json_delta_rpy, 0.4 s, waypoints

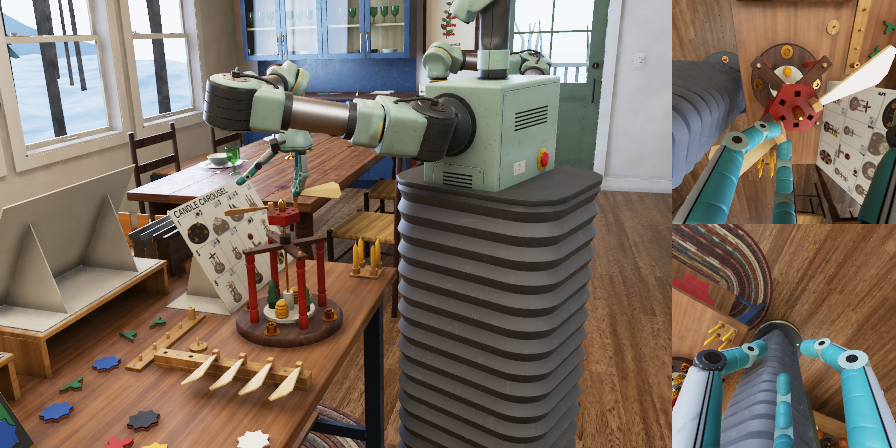R 389 -351 356, 0 0 -100, -90 -43 0, 44, tips 0 -30 146, 26 15 147, -26 15 147. L 377 262 335, 2 3 -100, 60 80 4, 80, tips 0 118 121, 11 -6 148, -11 -6 148. Base. Camera -618 1187 672, 65 -70 -30, -74 -67 -3

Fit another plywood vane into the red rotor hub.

{"right": {"position": {"x": 0.0, "y": -0.1, "z": 0.0}, "thumb": {"thumb_x": 0.0, "thumb_y": -0.6, "thumb_z": 0.0}, "index": {"index_x": 0.0, "index_y": -0.3, "index_z": -0.7}, "middle": {"middle_x": -0.1, "middle_y": 0.0, "middle_z": -0.1}}, "left": {"position": {"x": 1.6, "y": 4.2, "z": -1.7}, "rotation": {"roll": -1.5, "pitch": -0.2, "yaw": -0.2}, "grip": 0.46, "thumb": {"thumb_x": 0.0, "thumb_y": 0.2, "thumb_z": 0.0}, "index": {"index_x": -12.9, "index_y": 1.2, "index_z": -5.3}, "middle": {"middle_x": 12.8, "middle_y": 1.2, "middle_z": -5.3}}, "base": {"forward": 0.0, "left": -0.2, "turn_left": 0.0}}
